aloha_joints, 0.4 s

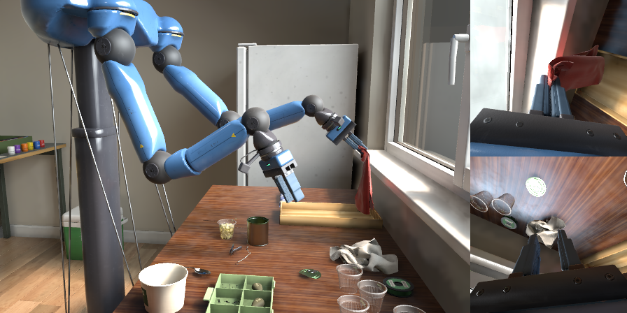R joints 8 15 107 4 -95 -47, 598 -276 936, 46 0 -89, -57 76 -30, 31. L joints -14 42 67 -11 -61 107, 817 76 1016, 76 -1 -65, -65 -4 -76, 6. Torso joints 669. Base. Camera 619 -1282 1215, -17 97 -17, 98 17 0
[-0.238, 0.738, 1.175, -0.198, -1.068, 1.862, 0.07, 0.145, 0.268, 1.874, 0.069, -1.665, -0.822, 0.33, 0.669, 0.000, 0.000, 0.000]

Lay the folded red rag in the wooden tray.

[-0.238, 0.769, 1.230, -0.191, -1.151, 1.844, 0.05, 0.144, 0.280, 1.888, 0.069, -1.690, -0.820, 0.33, 0.634, 0.000, 0.000, 0.000]
